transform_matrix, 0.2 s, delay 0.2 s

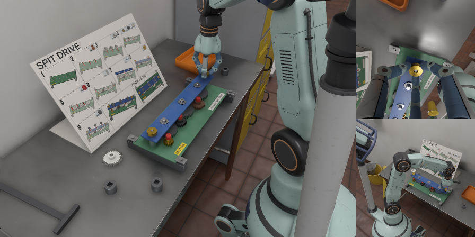R 345 -251 958, -1 0 -100, -98 20 1, 23, tips 0 -19 147, 17 10 147, -18 10 147. Base. Camera 9 547 1499, 36 -65 -67, -87 -50 1
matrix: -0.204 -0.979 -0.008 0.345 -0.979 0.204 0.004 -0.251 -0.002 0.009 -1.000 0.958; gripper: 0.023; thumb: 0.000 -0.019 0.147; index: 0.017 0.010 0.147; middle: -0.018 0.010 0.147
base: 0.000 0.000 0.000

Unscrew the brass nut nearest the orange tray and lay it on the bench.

matrix: 0.603 -0.798 -0.013 0.345 -0.798 -0.603 0.004 -0.251 -0.011 0.008 -1.000 0.958; gripper: 0.008; thumb: 0.000 -0.004 0.140; index: 0.000 -0.001 0.137; middle: 0.002 -0.001 0.137
